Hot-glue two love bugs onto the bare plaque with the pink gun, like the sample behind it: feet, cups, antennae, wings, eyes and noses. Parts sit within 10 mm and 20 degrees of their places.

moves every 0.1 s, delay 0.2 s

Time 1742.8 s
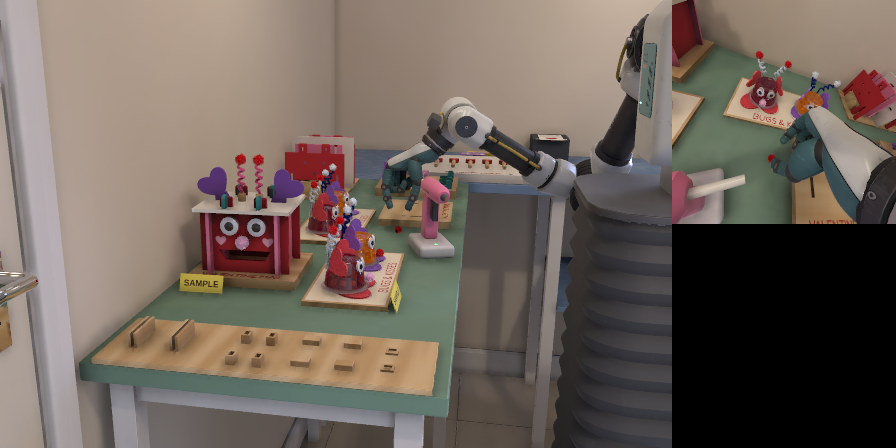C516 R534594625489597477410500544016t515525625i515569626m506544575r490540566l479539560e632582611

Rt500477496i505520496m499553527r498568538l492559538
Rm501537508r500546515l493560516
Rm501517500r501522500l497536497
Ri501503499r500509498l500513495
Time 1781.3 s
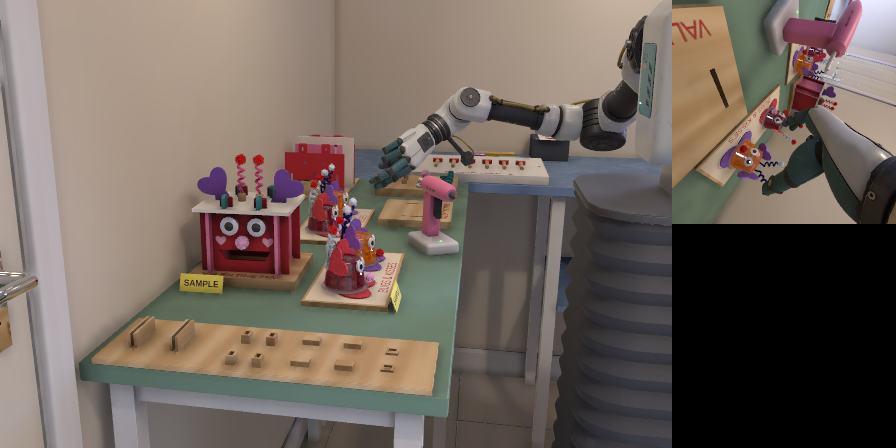C516 R526581644419554525479514403078t515501625i524591626m506597625r491540566l478539559e646553642

R515480461478521480500t500503499i500496500m500495500
R515480460476523478500t500503500m500495500
R515480460475523477500t500505500i500496500m500498500
R515481460475523476500t500501500i500499500m500498500
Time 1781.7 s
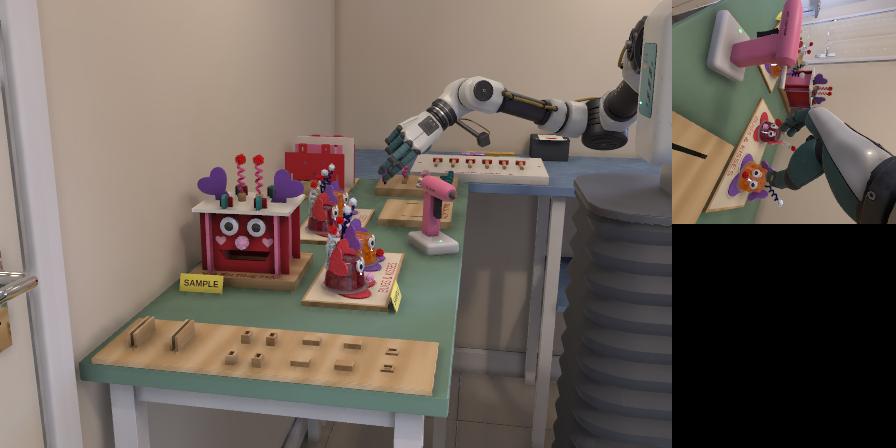C516 R532575631442578525457497410064t515507624i524586625m506588625r491540566l478539559e645554642

R515481461475523476500
R515482461475523476500
R516482461475523476500
R516482461475523477500
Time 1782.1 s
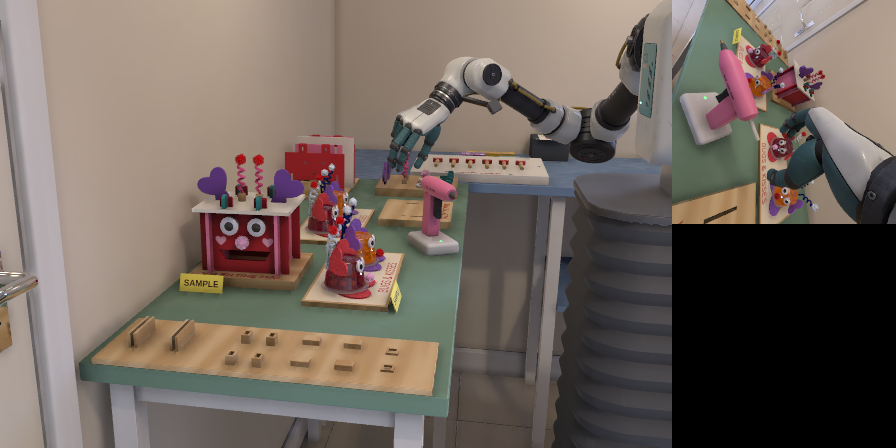C516 R538570618471595511433488427061t515509624i524585625m506586625r491540566l478539559e639559638

R516483463476523478500
R515485465477521479500
R512488472481517483500
R508491480487512487500
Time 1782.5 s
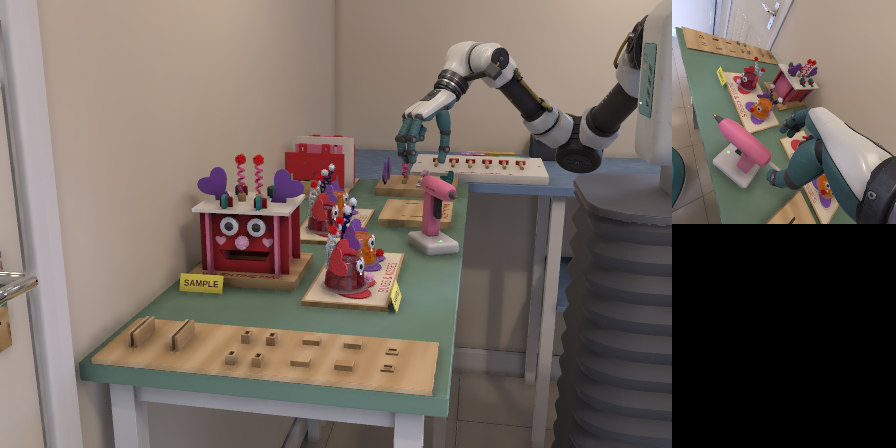C516 R546564601503598480410494457062t515509624i524585625m506586625r491540566l478539559e631564634

R504494489493506493500
R502497494497502497500
hold
hold
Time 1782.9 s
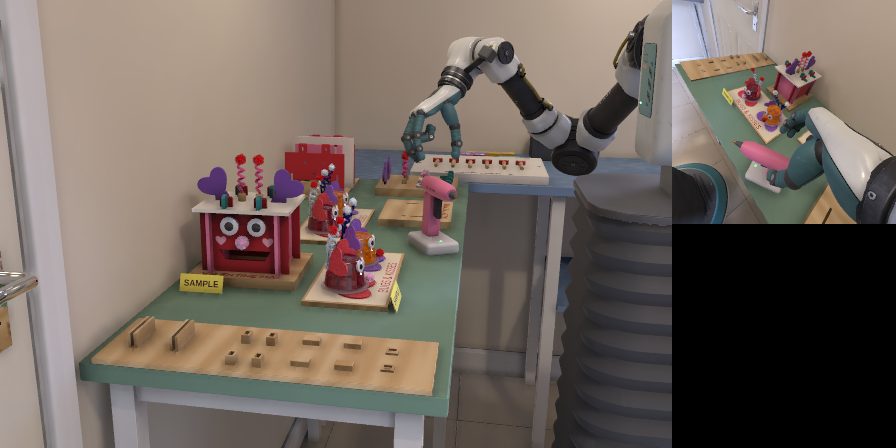C516 R549561595511594468405500467062t515509624i524585625m506586625r491540566l478539559e629564633

hold
hold
R499499498
R498499498
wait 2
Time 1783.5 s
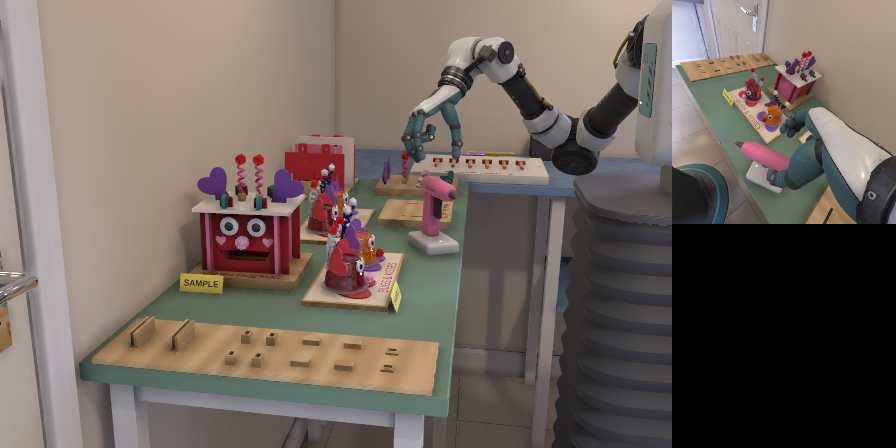C516 R549562595511594468405500467062t515509624i524585625m506586625r491540566l478539559e629564633

hold
R501511498505501502500
R501524496510502503500
R502534495511502503500
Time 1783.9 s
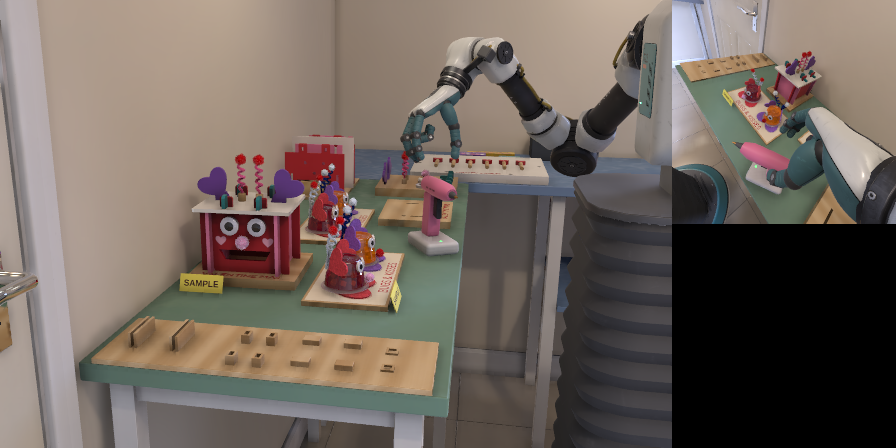C516 R549562595511594468405500468062t515509624i524585625m506586625r491540566l478539559e628565632

R501533496509502502500
R501527498
R500519498502500501500
R500510499
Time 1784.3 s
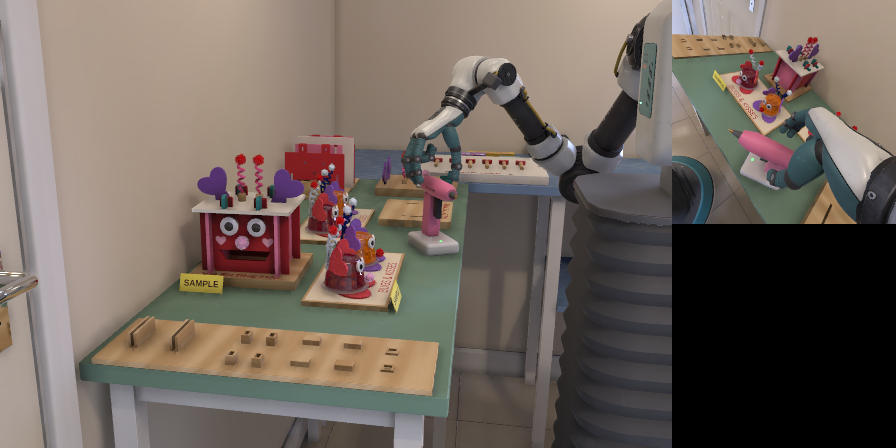C516 R549574595507598479405500470062t515509624i524585625m506586625r491540566l478539559e629577619

hold
hold
hold
Rt500505500i500495500m500495500
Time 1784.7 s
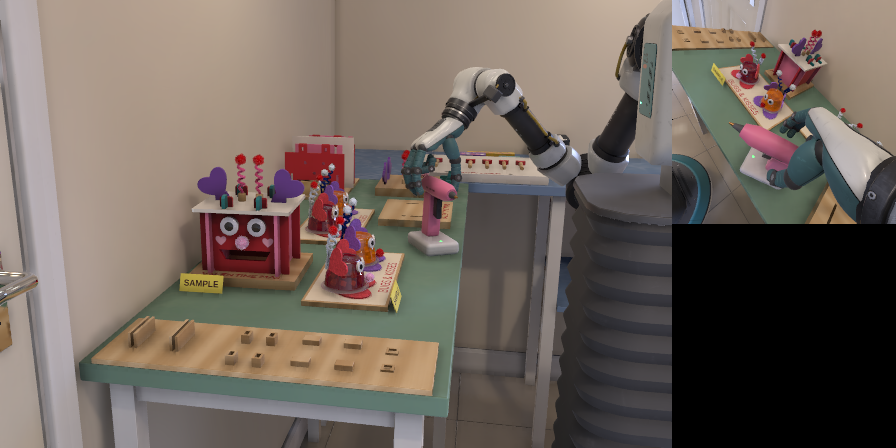C516 R549578595506598480405500470062t515509624i524585625m506586625r491540566l478539559e631580615

hold
Rt500505500i500495500m500495500
Rt500504500i500495500m500495500
Rt500504500i500495500m500495500
Rt500504500i500495500m500495500
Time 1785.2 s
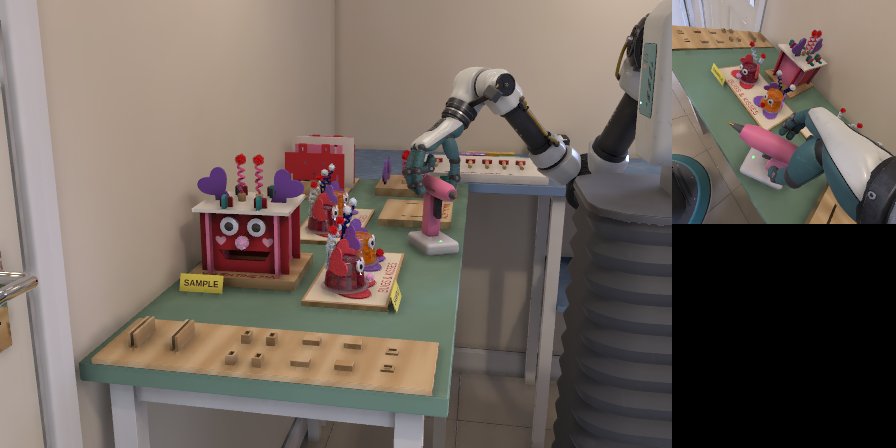C516 R549578595506598480405500470050t515514624i524579625m506580626r491540566l478539559e631580615

Rt500504500i500495500m500495500
Rt500504500i500496500m500495500
Rt500504500i500496500m500495500
Rt500504500i500496500m500495500
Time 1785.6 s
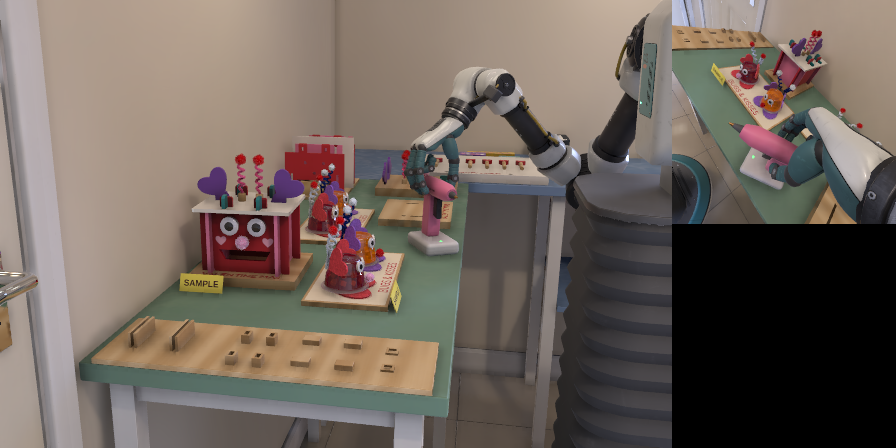C516 R549578595506598480405500470039t515519624i524572625m506573625r491540566l478539559e631580615

Rt500504500i500496500m500495500
Rt500504500i500501500m500495500
Rt500499500i500501500m500494500
Rt500508498i500495499m500496498r499500499
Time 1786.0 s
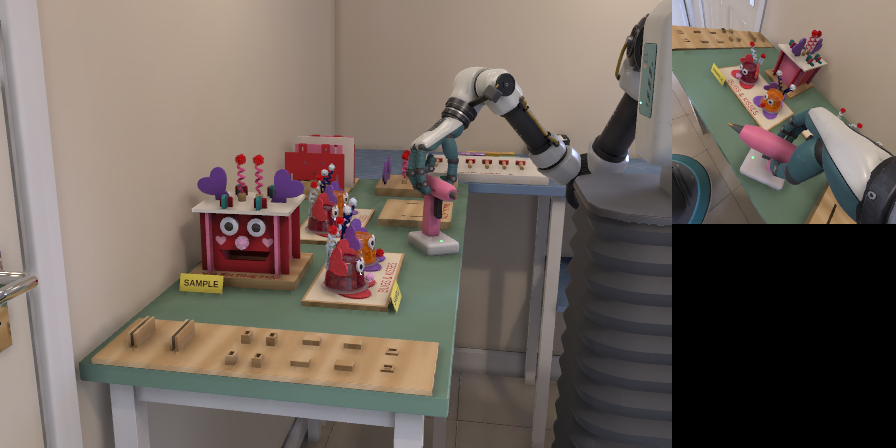C516 R549578595506598480405500470031t515522624i524569625m506568626r491540566l478539559e631580615

Rt501519495i499490498m500492496r500500497l501500498
Rt502527492i499487497m500490495r500500497
Rr500500497l501501497
Ri498487496m500488495r500500497
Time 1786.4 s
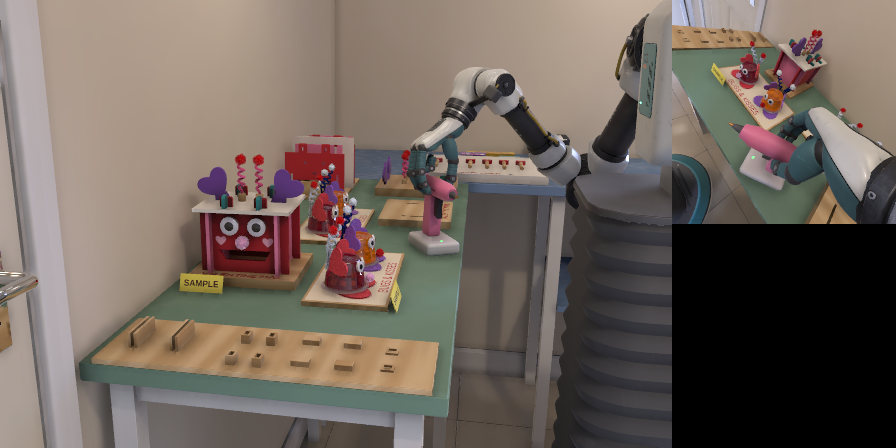C516 R549578595506598480405500470028t515524624i524568625m506566625r490540564l479539558e631580615

Rr500500497l500500498
Rr500500497l500500498
hold
Ri499488497r500501497l500501498
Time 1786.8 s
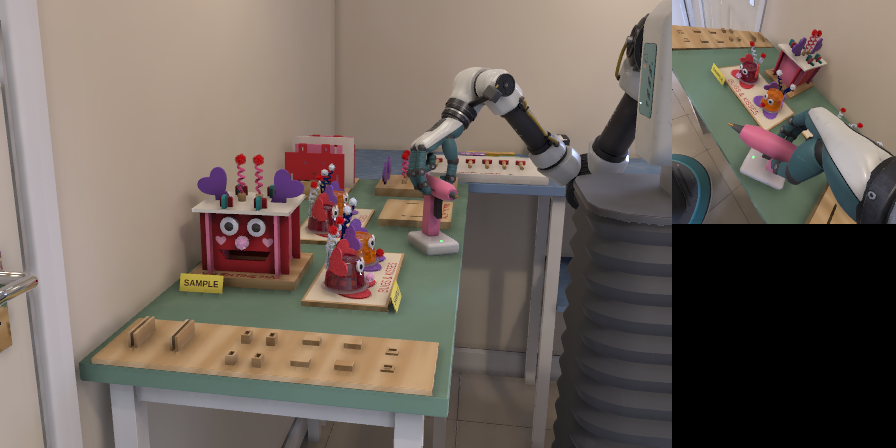C516 R549578595506598480405500470027t515525624i523567625m507566625r490540561l479540555e631580615

hold
R500496499
R500487499t503525492r499501499l500501498
R498477502500502500500
R494467509500505500500
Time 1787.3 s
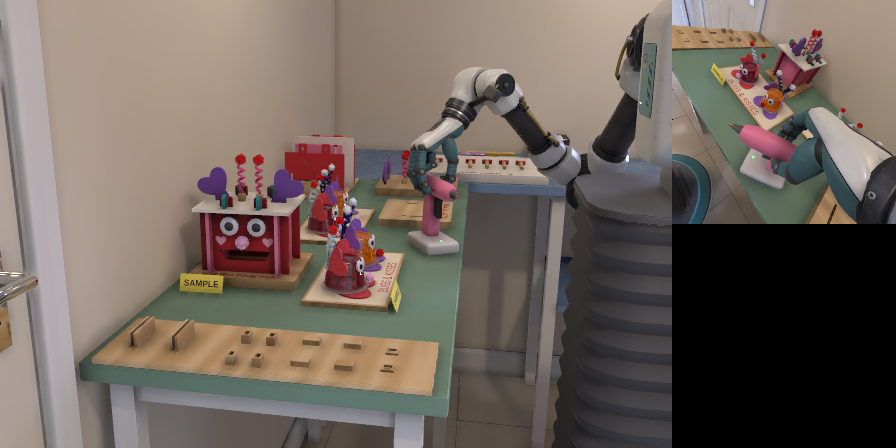C516 R549578595506598480405500470027t515525624i524567625m507566625r490541558l479541553e631580615

R490462517500509500500r500501499
R487461523500512500500
R486461525500514500500
R485462526500514500500
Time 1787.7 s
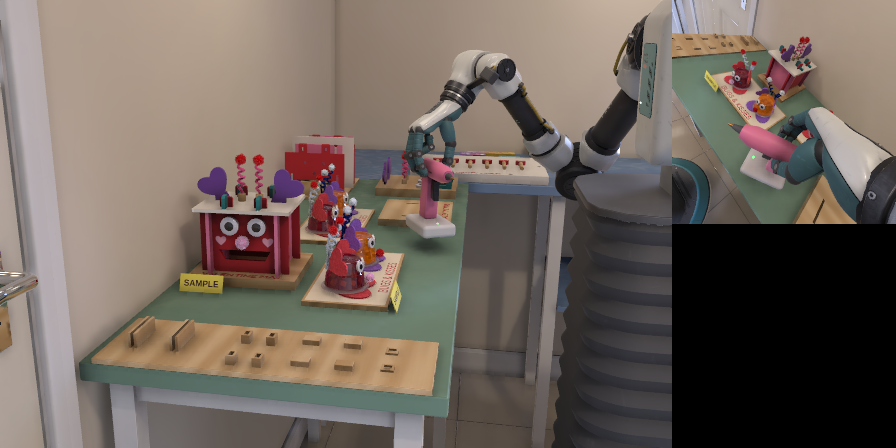C516 R546566599505598480403500477027t515525624i524568625m507566625r490542556l478542551e626571625

R485462526501514500500
R485462527501514500500
R485463526500514500500
R485464527500514500500
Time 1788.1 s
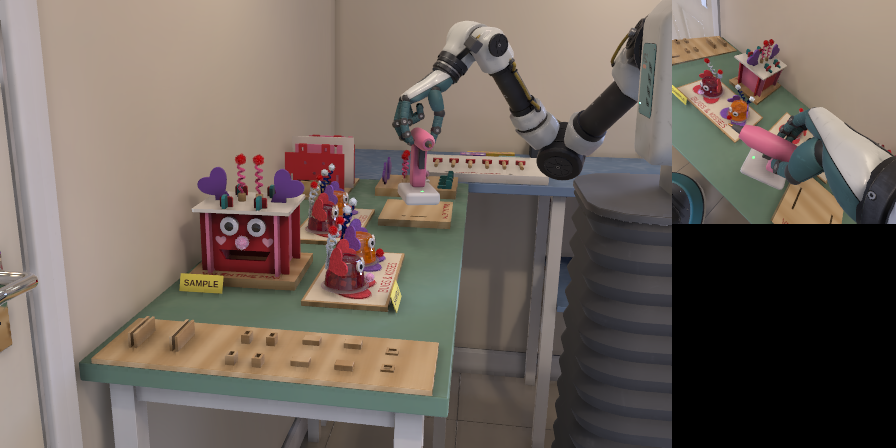C516 R541554609502598479400500493027t515525624i524568625m507566625r490542556l478542551e619565629

R485465526500514500500
R487470522501512500500
R491477516501509501500
R496487508501505501500
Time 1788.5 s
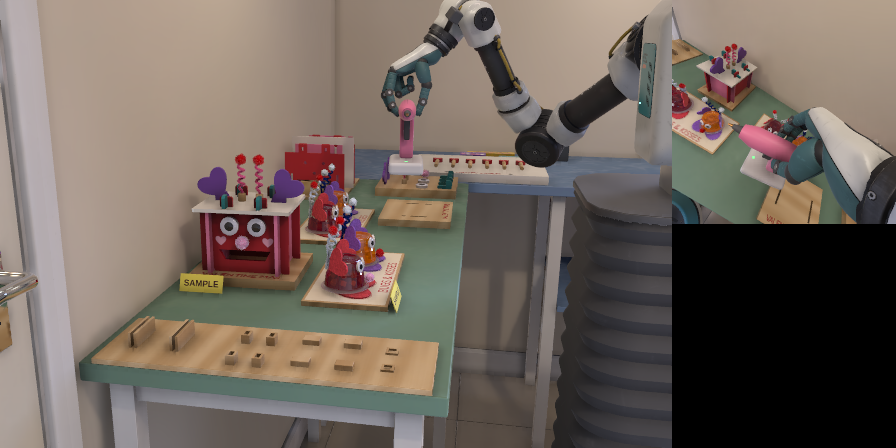C516 R535541619498598479401501512027t515525624i524568625m507566625r490542556l478542551e608558630

hold
Rt504525492i498487496r500501499
R501497498
R500497498
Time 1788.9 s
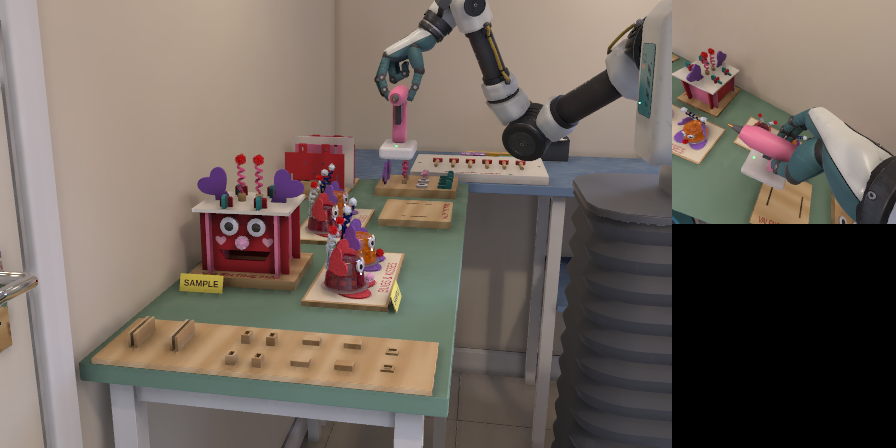C516 R532536624496598479402500520027t515525624i524568625m507566625r490542556l478542551e603555629

B501496503
B505486510
B511471521
B517457530
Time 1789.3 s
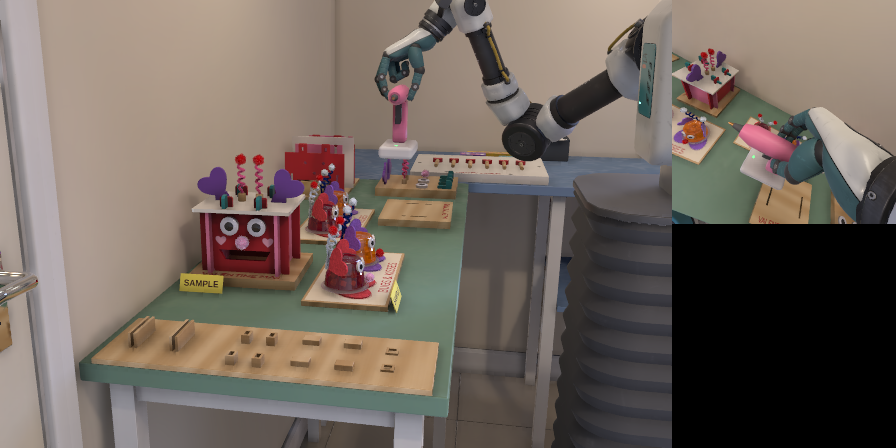C516 R532536624496598480402500520027t516525624i524568625m507566625r490543556l478542551e601555630

B521449536
B522446538
B520450535
B516459529
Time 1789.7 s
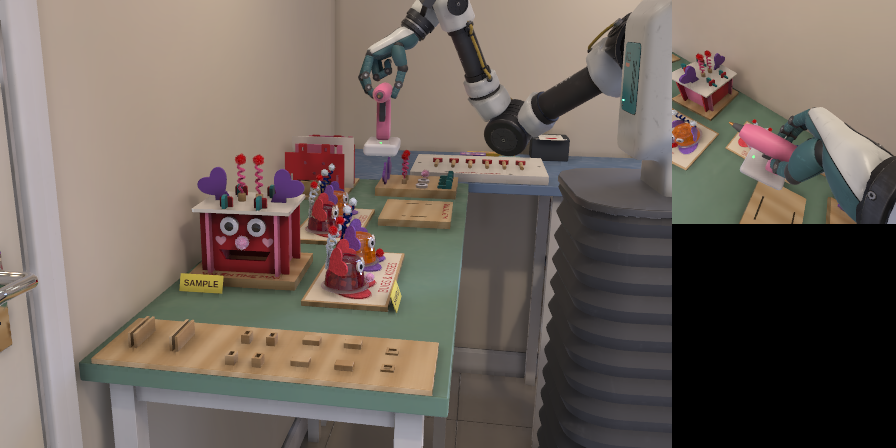C516 R522536631497598480401499512027t516525624i524568625m507566625r490543556l478542551e592555642

R502495491501500500500 B511474519
hold
R503495493
hold
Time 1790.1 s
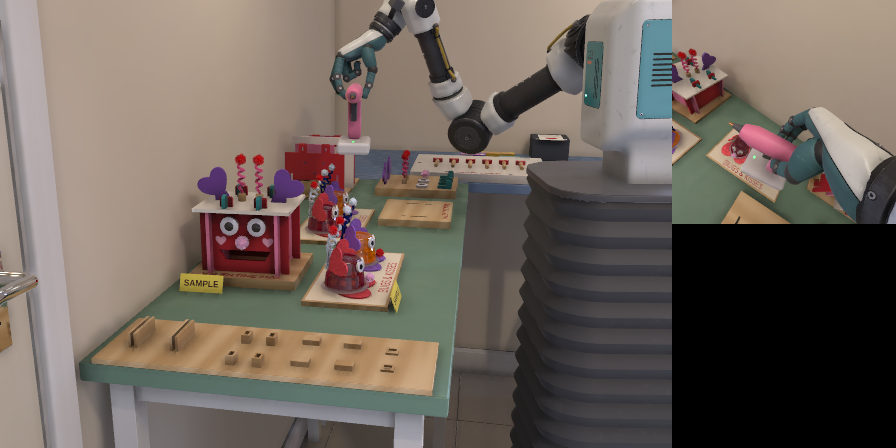C516 R509537641499598479400500504027t516525624i524568625m507566625r490543556l478542551e577556654

hold
hold
hold
hold
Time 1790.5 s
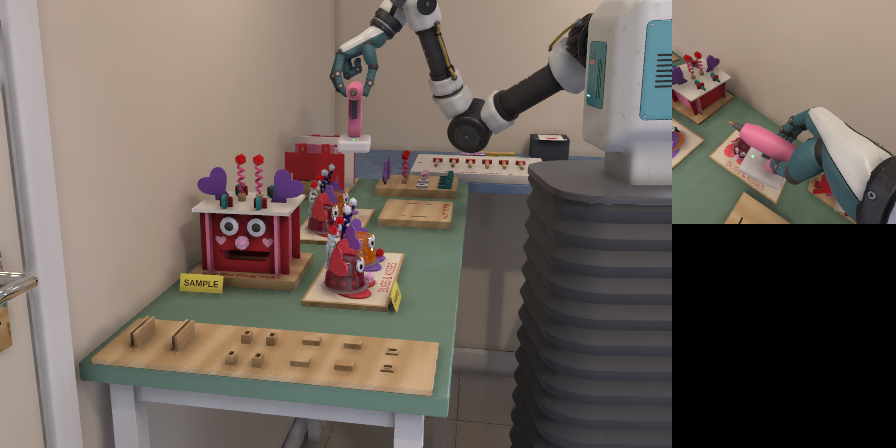C516 R510535638499598480400500504027t516525624i524568625m507566625r490543556l478542551e577556654

hold
hold
hold
hold
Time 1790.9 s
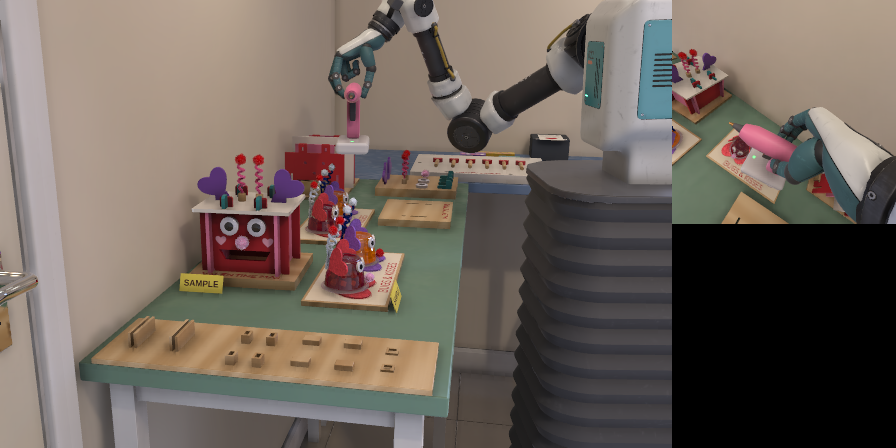C516 R509536640499598479400500504027t516525624i524568625m507566625r490543556l478542551e577556655

R489498508
R476498517
R464498524499499500500
R460498527
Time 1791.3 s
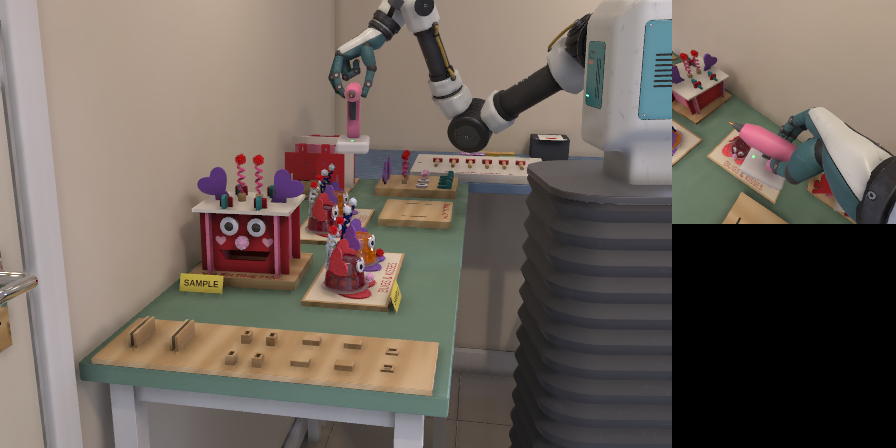C516 R507536642499598479400500504027t516525624i524568625m507566625r490543556l478542551e575555653

R459497529
R459497529
R459497529t502525492m499489496
R460498528500499501500
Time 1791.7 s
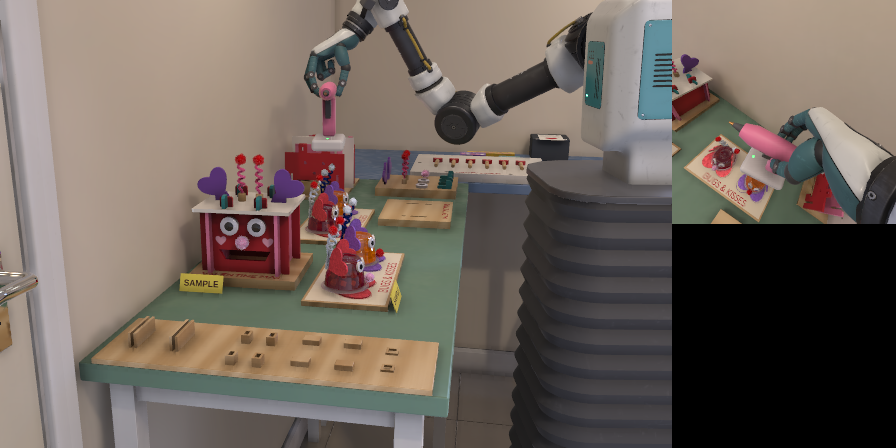C516 R493536651500598478400501503027t516525624i524568625m507566625r490543556l478542551e568550650

R463502527
R467509524
R479522515
R490532507
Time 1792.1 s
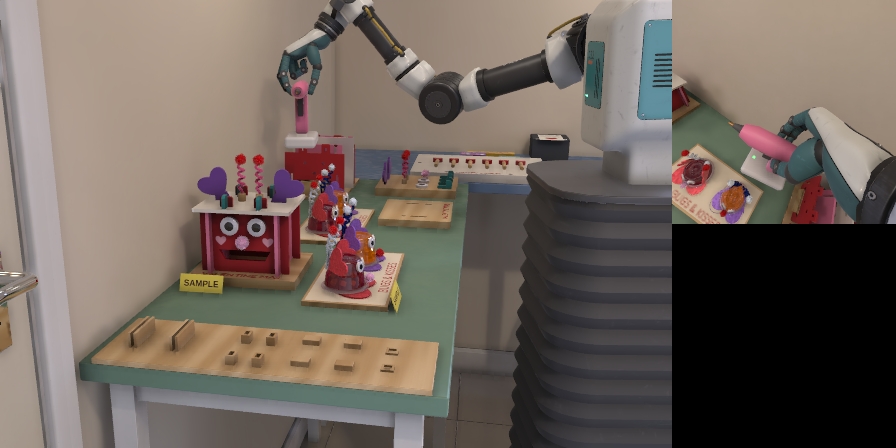C516 R478537662501597477400501502027t516525624i524568625m506566625r490543556l478542551e559538646

R498540501
R500541500
R501541499500500500500
R501541498
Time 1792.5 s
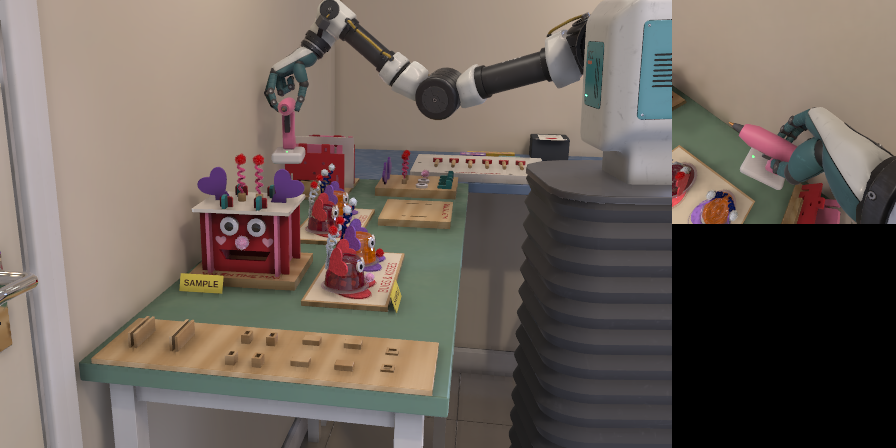C516 R472549666500597478400501502027t516525624i524568625m506566625r490543556l478542551e558538645

R502541498
R502541498
R502534499
R501526499
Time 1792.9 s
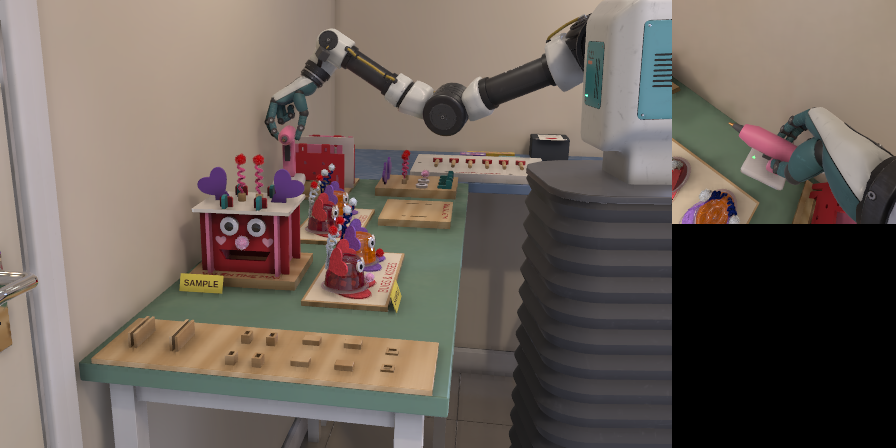C516 R471565666501597477400501502027t516525624i524568625m506566625r490543556l478542551e563546645

R501516499
R501509498
hold
hold
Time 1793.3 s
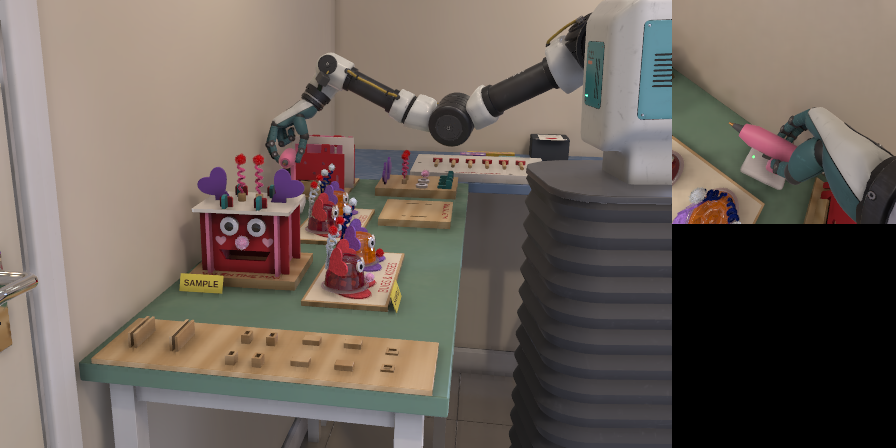C516 R471578666501597477400501502027t516525624i524568625m506566625r490543556l478542551e565551644

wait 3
R501499499t501513497i499494498m500494498
Rt500501500i500499500m500499500
Rt500498500i500502500m500502500
Rt500496500i500504500m500504500
Rt500491500i500511500m500512500r500499502l500499501
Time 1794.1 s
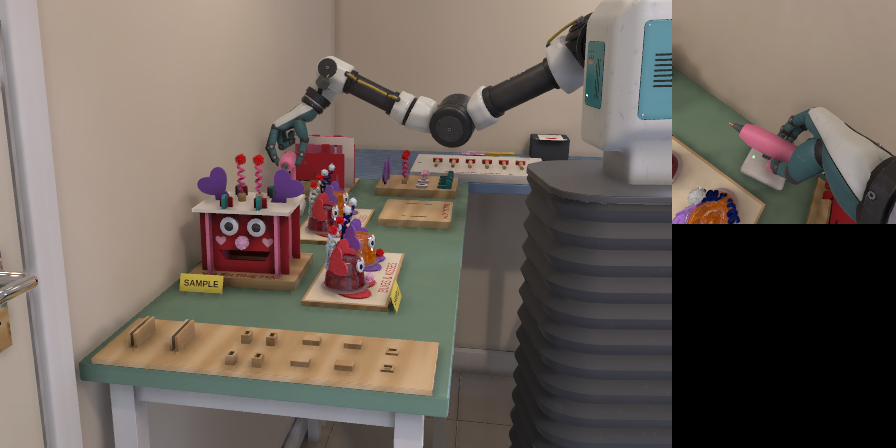C516 R471578666500597477400501502029t516523624i524569625m506567625r490543556l478542551e565551644

R502498499t500486500i500514500m500516500r500496503l501497503
Rt499490500i500510500m500512500r500498506l501498505
Rt499496500r500499504
Rr500500503l500500502
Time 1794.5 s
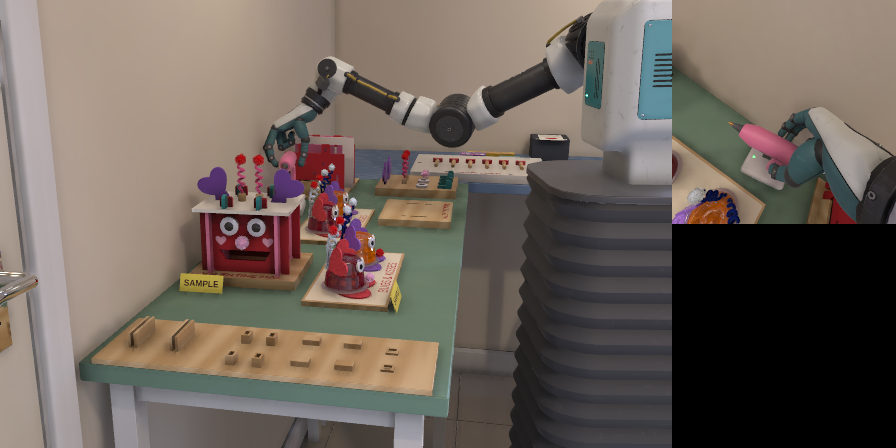C516 R471579666500597477400501502049t516515624i524579625m506578626r490541557l478540552e565551644

Rr500500502l500500502
R501491499r500500502
R501478499r500500502l500500502
R502464499r500500502
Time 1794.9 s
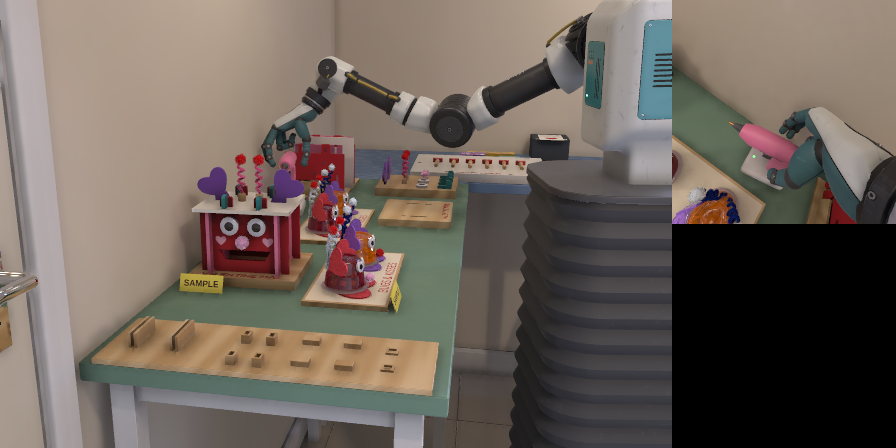C516 R472579666500597477400501502058t515510624i524583625m506584625r490540562l478539557e565552644

R504456498r500500502l500500502
R510453495r500500502
R518453492l501500501
R530460486
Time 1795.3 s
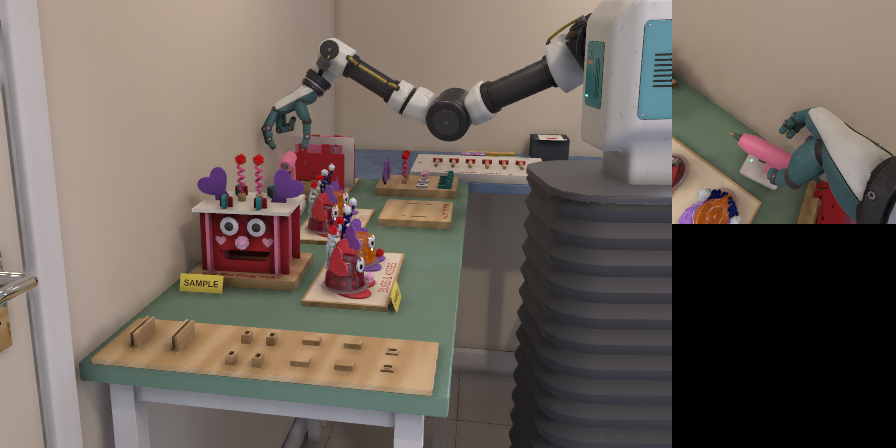C516 R472566666500597478400501502058t515510624i524583625m506584625r490540565l478539559e564548645

R541472479
R550484473
R553489470
R554490469
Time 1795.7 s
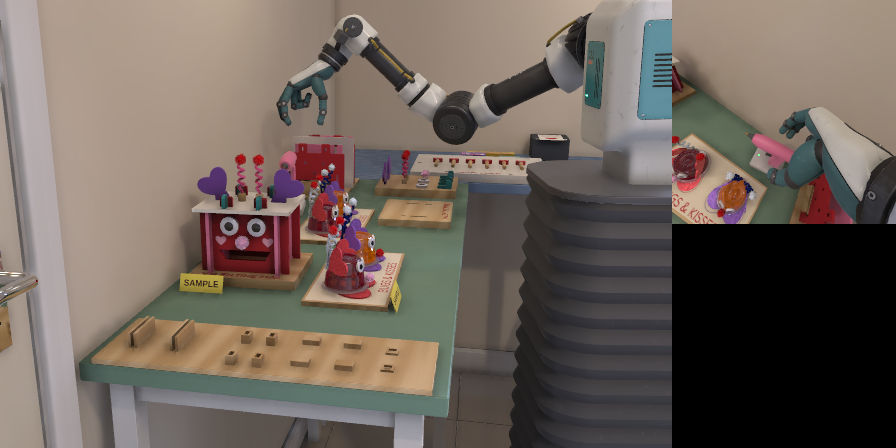C516 R484553661500598478400500502058t515510624i524583625m506584625r490540566l479539559e568550649

R554491468
R553491469
R552491470
R546491473
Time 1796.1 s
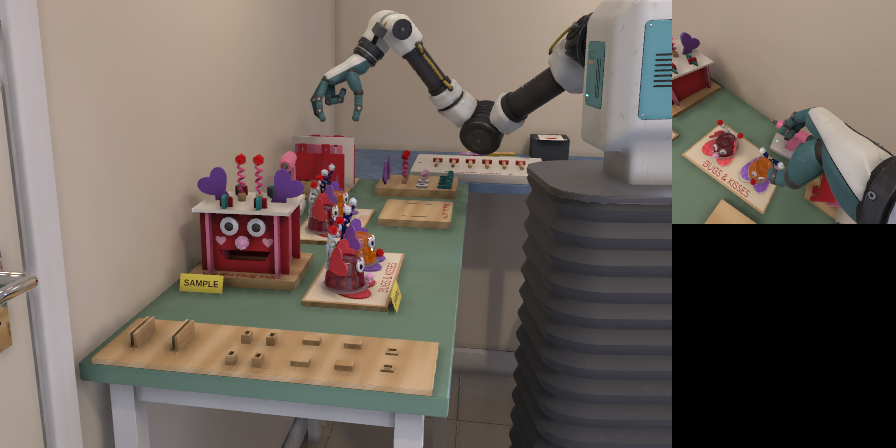C516 R504550650499598478400500502058t515510624i524583625m506584625r490540566l479539559e585557660

R537493478
R524495484
hold
hold
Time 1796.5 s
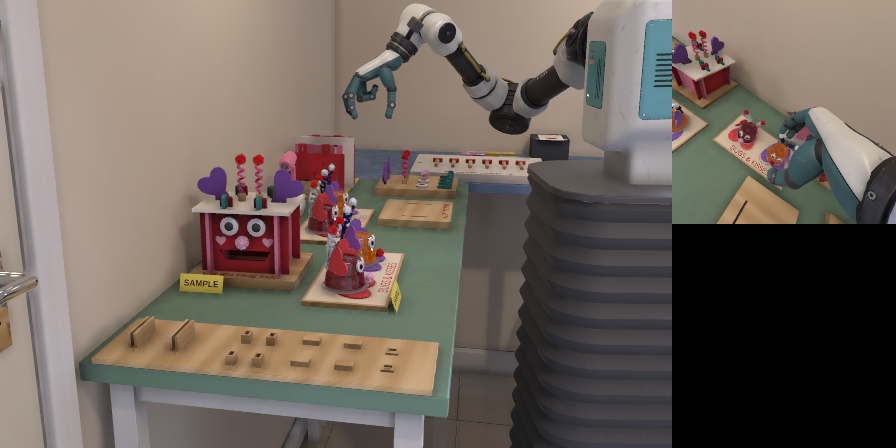C516 R520547641500598478400500502058t515510624i524583625m506584625r490540566l479539559e604549676

R498499498
hold
hold
hold
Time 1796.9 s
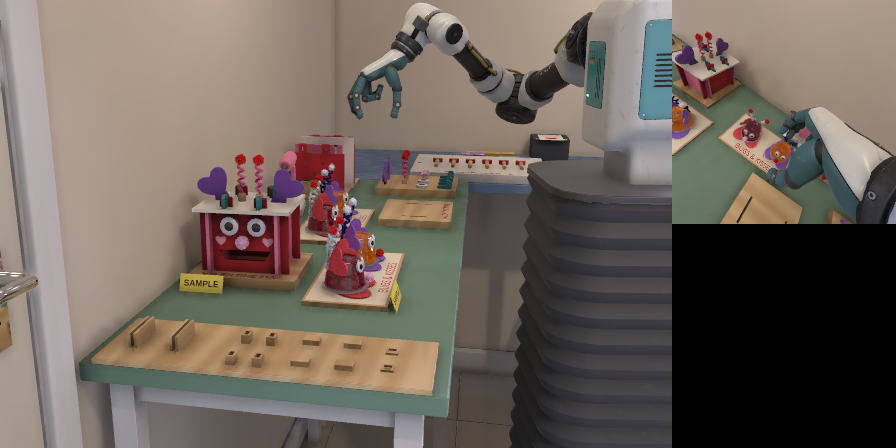C516 R522547640500597478400501502058t515510624i524583625m506584625r490540566l479539559e608543680

hold
hold
hold
hold
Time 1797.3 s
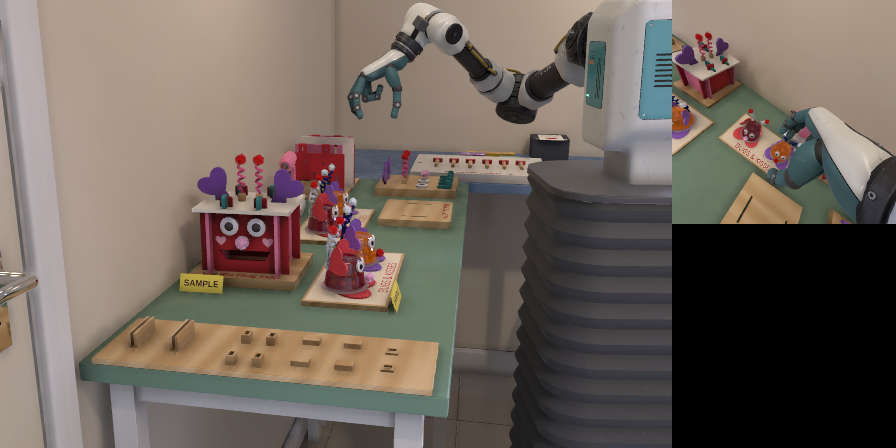C516 R522547640500597477400501502058t515510624i524583625m506584625r490540566l479539559e608543680

hold
hold
hold
hold
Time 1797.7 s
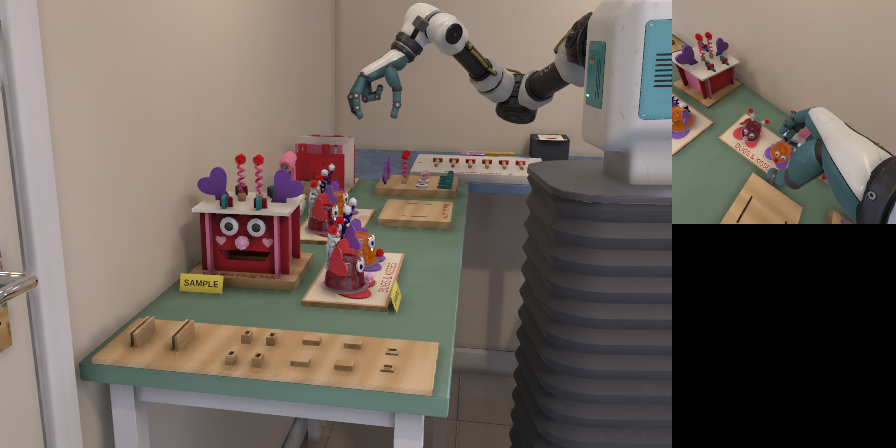C516 R522547640500597477400501502058t515510624i524583625m506584625r490540566l479539559e608543680

done
